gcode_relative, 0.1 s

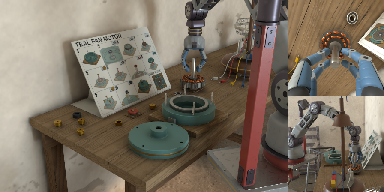R 951 40 97, 1 0 -100, 36 93 0, 28, tips 19 -22 146, 18 22 147, -18 22 147, -18 -23 147. Base. Camera -348 608 530, 90 -23 -38, -26 -97 0

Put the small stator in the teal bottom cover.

G91 G1 X-0.1 Y-0.1 Z-2.1 A0.0 B0.0 C0.0 S29.0
